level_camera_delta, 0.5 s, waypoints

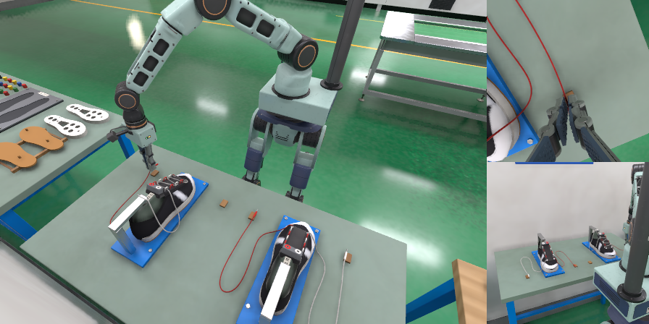R -335 641 622, -1 100 -3, -78 1 62, 5. Base. Camera 698, 1 71 71, 100 -2 0

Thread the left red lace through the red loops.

R537465489480571508495
